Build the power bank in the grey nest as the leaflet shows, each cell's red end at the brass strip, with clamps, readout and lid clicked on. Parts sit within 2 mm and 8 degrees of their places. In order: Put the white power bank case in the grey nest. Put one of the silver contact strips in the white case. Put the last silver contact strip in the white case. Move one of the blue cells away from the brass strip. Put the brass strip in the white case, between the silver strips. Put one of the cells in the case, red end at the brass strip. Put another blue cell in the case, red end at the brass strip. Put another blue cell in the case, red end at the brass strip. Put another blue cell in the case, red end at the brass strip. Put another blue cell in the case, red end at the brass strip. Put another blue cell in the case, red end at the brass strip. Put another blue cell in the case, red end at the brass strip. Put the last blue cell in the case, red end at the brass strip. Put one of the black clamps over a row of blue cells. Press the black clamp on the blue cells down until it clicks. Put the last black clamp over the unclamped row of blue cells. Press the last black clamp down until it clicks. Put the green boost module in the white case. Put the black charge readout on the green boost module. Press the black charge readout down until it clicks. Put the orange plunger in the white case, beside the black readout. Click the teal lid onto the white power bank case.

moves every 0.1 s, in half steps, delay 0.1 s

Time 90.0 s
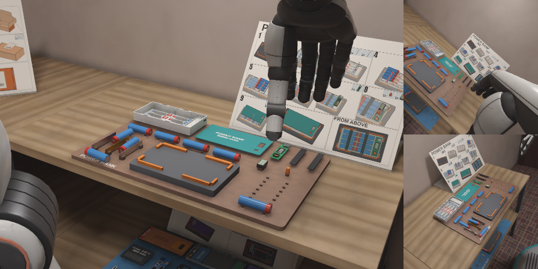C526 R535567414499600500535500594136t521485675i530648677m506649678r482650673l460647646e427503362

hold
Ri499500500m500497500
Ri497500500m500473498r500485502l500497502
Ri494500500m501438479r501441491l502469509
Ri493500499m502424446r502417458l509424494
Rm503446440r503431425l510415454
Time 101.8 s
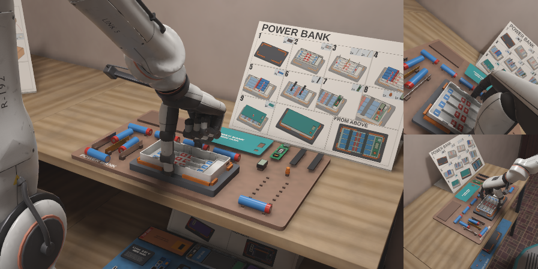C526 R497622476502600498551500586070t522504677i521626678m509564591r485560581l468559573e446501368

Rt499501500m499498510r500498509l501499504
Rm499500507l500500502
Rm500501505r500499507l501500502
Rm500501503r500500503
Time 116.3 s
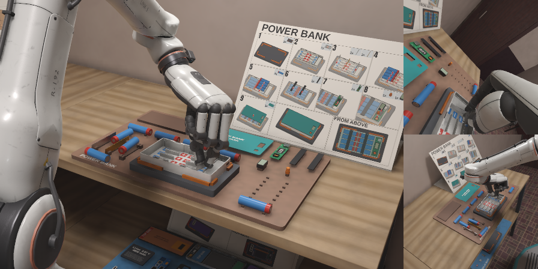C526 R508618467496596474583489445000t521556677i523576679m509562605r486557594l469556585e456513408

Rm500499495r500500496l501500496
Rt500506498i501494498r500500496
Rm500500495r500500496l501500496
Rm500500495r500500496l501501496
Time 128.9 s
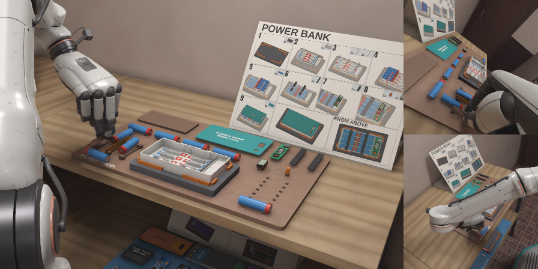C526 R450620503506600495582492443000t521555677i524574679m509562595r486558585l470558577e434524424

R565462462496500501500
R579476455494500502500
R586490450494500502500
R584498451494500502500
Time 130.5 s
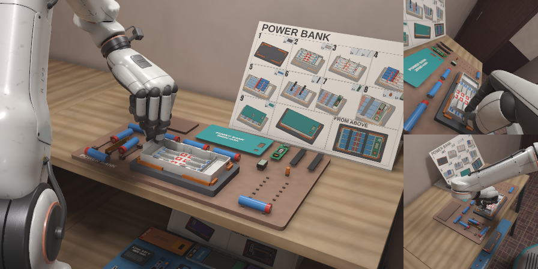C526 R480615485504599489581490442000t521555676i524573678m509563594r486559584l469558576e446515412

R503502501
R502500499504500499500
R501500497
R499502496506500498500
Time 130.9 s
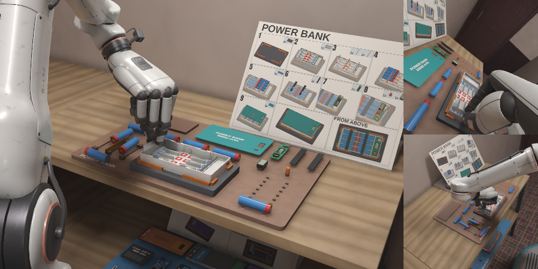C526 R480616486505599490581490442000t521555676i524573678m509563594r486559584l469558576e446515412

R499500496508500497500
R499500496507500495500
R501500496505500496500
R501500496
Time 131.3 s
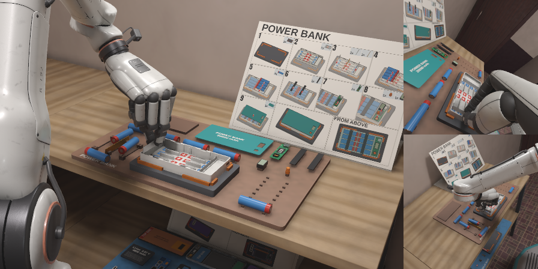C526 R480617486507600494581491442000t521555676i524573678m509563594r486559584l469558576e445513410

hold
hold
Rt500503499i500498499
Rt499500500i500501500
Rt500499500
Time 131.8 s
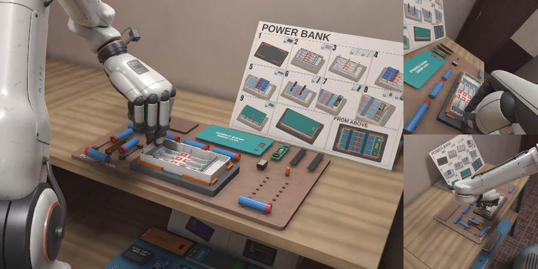C526 R480617485508600495581491442000t521555676i523574678m509563594r486559584l469558576e445513410

Rt500498500i500501500
Rt501497500i500501500
Rt500497500i499503500
Rt500493500i499510500m500500503r500500503l500499502
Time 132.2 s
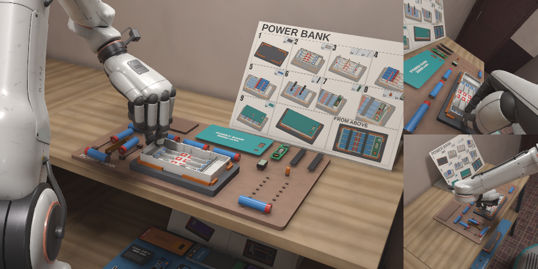C526 R480617485508600495581491442000t521552676i523575679m509563594r486559584l469558576e445513410

Rt500495500i499508500m500498505r500498504l501498505
Rt500498500m500498506r500497505l501499506
Rt500502500m500498505r500498504l501499505
Rm500500503r500500503
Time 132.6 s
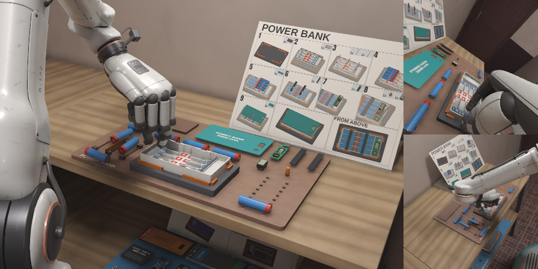C526 R480617485508600495581491442003t521548676i522583678m509561600r486556589l469556582e445513410

Rm500500503r500500502l501500502
Rm500501503r500501502
Rr500501502
Rr500501502
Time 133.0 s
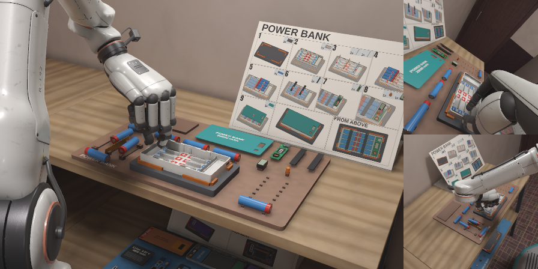C526 R480617485508600495581491442002t521549676i522584679m509561605r486557593l470556584e445513410

R501496497
R501490497
R499486498t500494500i499505499
R495488498t500489500i499511499
R490492497t500484500i499516500
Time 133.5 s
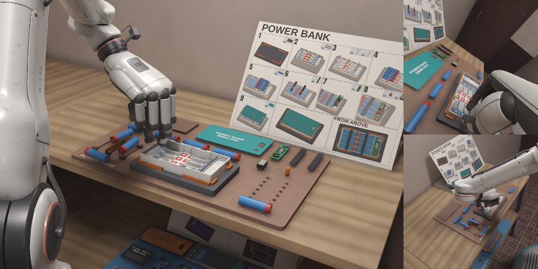C526 R480615485508600495581491442006t521546676i522586678m509561605r486557594l470556584e445513409

R484496497501500502500t500483500i499518500
R478498499t500483500i500517500
R474500499503500501500t500484500i500515500
R468500499503500503500
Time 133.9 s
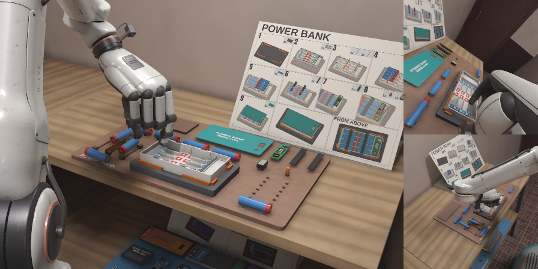C526 R476615486507600495581492442038t521525676i521608678m509561605r486557594l470556584e444512409

R465498498501500504500t500495500
R463498498501500504500
R461498499501500504500
R463498498501500504500
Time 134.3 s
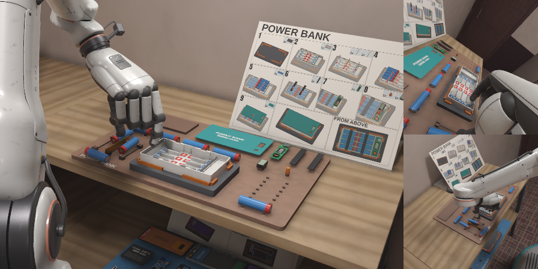C526 R468615486505600497581494442049t521518676i521615678m509561605r486557594l470556584e441512408

R463498498501500504500
R463498498501500504500
R463498498501498504500
R463498498501498504500
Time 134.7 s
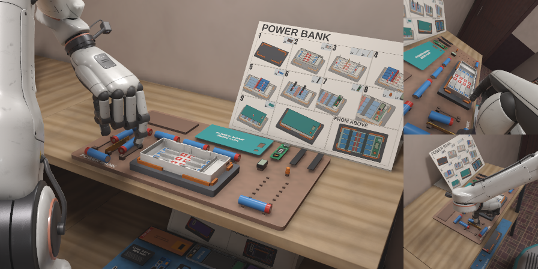C526 R459615486503600498581496442049t521518676i521615678m509561605r486557594l470556584e439512408

R463498498501500504500
R467498497501500504500
R471498497501500504500
R476504498
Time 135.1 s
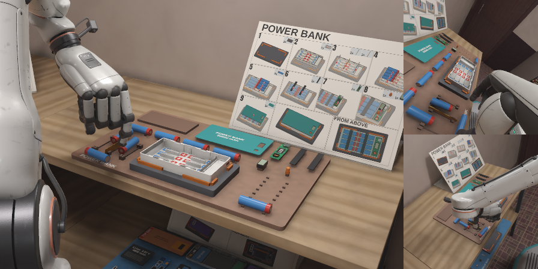C526 R452615486501600498582498442049t521518676i521615678m509561605r486557594l470556584e437512407

R482516498
R489524500501500502500
R495524498
R499516498
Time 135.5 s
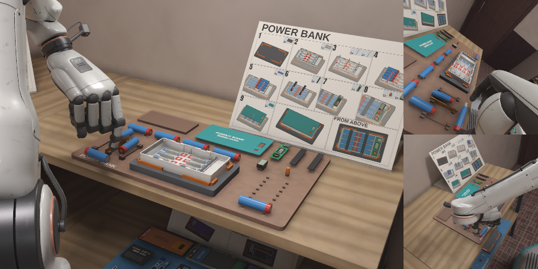C526 R448619486500600499582499442049t521518676i521615678m509561605r486557594l470556584e436513409

hold
hold
R501498497
hold
R501502497
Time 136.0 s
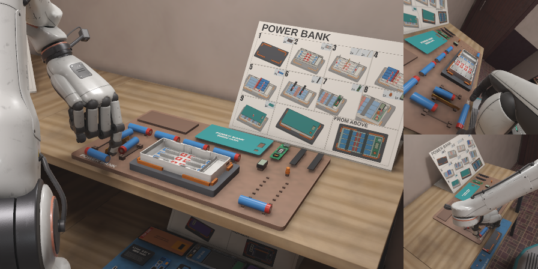C526 R448620486500600499582499442049t521518676i521615678m509561605r486557594l470556584e436513409

R501506497
R501512497
R501516497
R501518497
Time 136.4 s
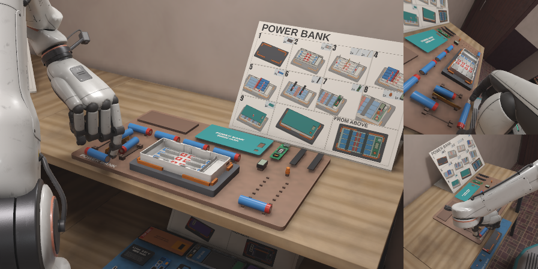C526 R448623486500600499582499442049t521518676i521615678m509561605r486557594l470556584e436514410

R501514497
R501508497
hold
hold
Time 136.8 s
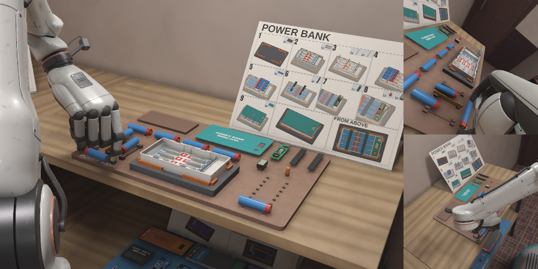C526 R448626486500600499582499442049t521518676i521615678m509561605r486557594l470556584e436515411

Rt500505500i500497500
Rt500508500i500495500
Ri500495500
Rt500504500i500495500
Rt500503500i500495500
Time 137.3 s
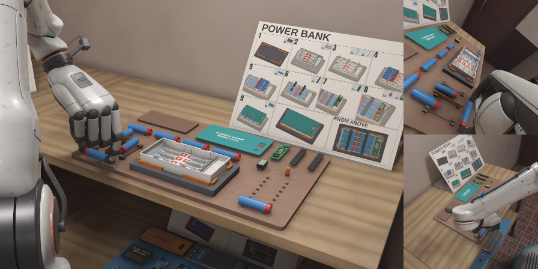C526 R448626486500600499582499442039t521525677i521610678m509561605r486557594l470556584e436515411

Rt500499500i500499500
Rt501503500i501497500m499500499r500500499l500500499
Rt501508499i501493499m500500496r500500496l500500496
Rt501509499i501492499m500500495l501500496
Rt500510499i500491499m500500495r500500496l501501496
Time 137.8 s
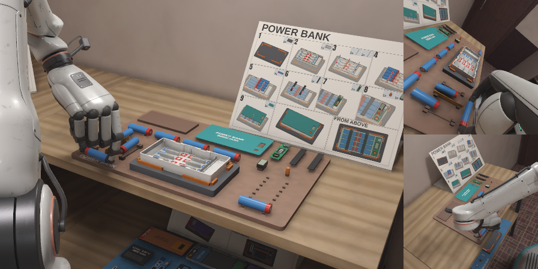C526 R448626486500600499582499442038t521526677i522608678m509562602r486557591l470556582e436515411

Ri500491499m500500495r500500496l501501496
Rm500500496r500500496
Rm500500496r500501496l500501497
R501496497m500500496r500501496l500501497
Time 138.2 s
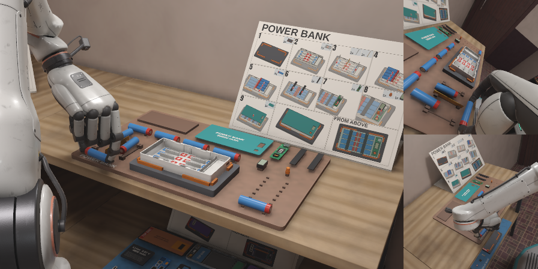C526 R448626486500600499582499442037t521526677i521608678m509562596r486557586l470557578e436515411

R505486496m500500496r500501496l500501497
R511472494m500500496r499501496l500501497
R524456489
R539448484m500502498r499502498l500501498
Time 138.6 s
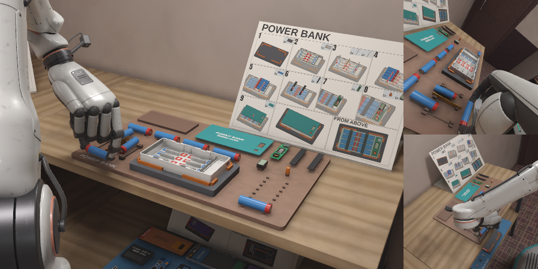C526 R449622485500600499582499442037t521526677i521608678m509562591r486558581l469559574e437513408

R555452476500498500500
R570464469
R586478463500498500500m500501499r500502499
R599492456500496500500
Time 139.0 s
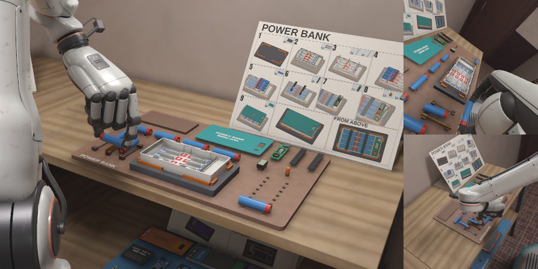C526 R462613480499600499582500443038t521526677i521608678m509564590r486560580l469559572e442508399

R607498453
R608500453499498498500
R611502454499498496500
R610502452499496496500
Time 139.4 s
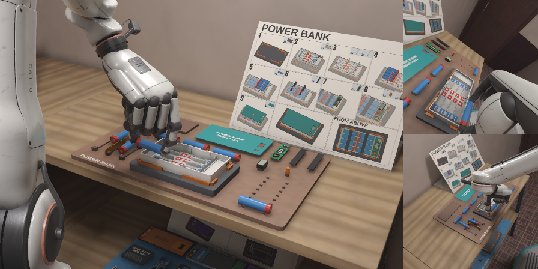C526 R484613471498600500584501445038t521526677i521608678m509564589r486561579l469559572e448505390

R607504453
R607504453501498496500
R608508453499498496500
R608508453499496496500
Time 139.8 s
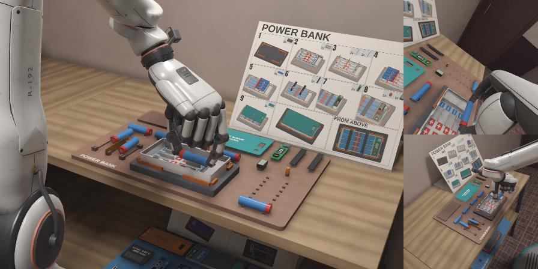C526 R508614461498600500585501448038t521526677i521608678m509564589r486561579l469559572e451504385

R600508458
R588508462501498496500
R574508469501498496500
R559508475
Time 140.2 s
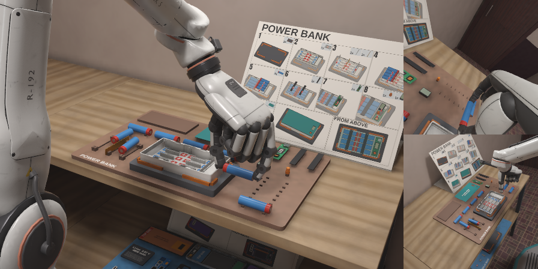C526 R528616452498600499586501450038t521526677i521608678m509564589r486561579l469559572e455504384

R538508482
R524510489
R511510494
R503508497
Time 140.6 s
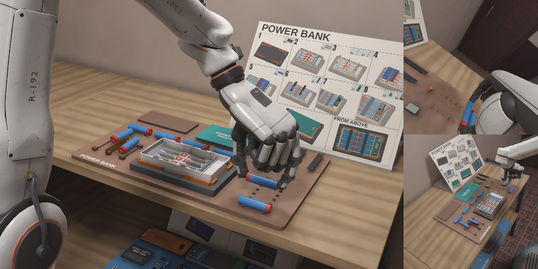C526 R536618449499600499587501450038t521526677i521608678m509564589r486561579l469559572e457504385

R499506498
R500506500
R500506500
R500504500
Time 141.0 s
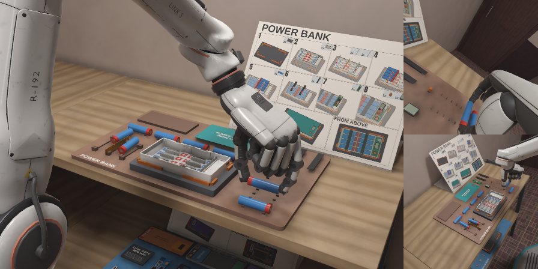C526 R536620449499600499586500450038t521526677i521608678m509564589r486561579l469559572e457505386

hold
R499500498
hold
hold
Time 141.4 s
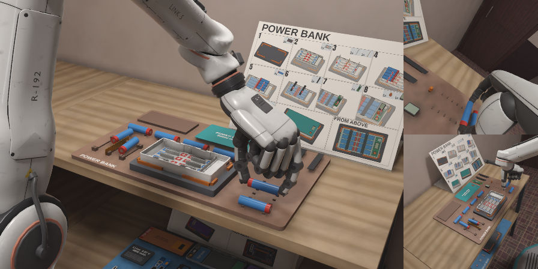C526 R536621449500600499586500450038t521526677i521608678m509564589r486561579l469559572e458505386

R500498500500498500500
hold
hold
R499504498
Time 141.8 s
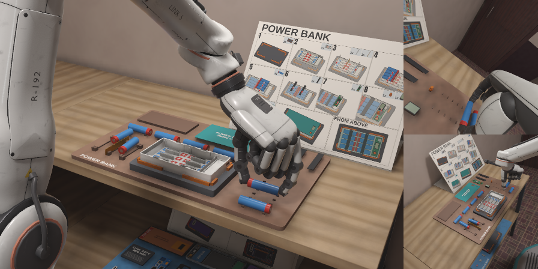C526 R536621449500600499587500451038t521526677i521608678m509564589r486561579l469559572e457505386

R499508498
R499514498
R500518500
R498518501
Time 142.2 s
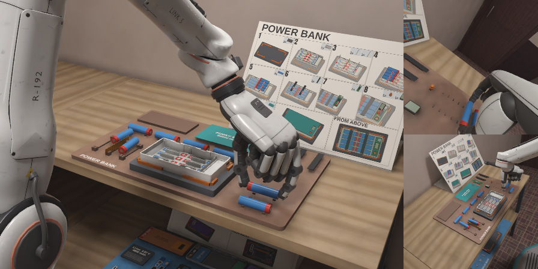C526 R536624449499600499587500450038t521526677i521608678m509564589r486561579l469559572e458505387

R499512498t500507499i501493499
R499504498t500502500i500498500
R499500498t500499500i500501500
Rt500499500i500501500
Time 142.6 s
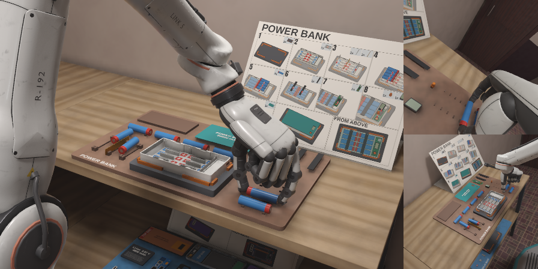C526 R536626449500600499587500450040t521525677i521609678m509564589r486561579l469559572e459505388

Rt500498500i500502500
Rt500498500i500502500
Rt500494500i500505500m500499503r500499502l500499502
Rt500494500i500505500m500499508
Ri500503500m500499508r500497508l501497507
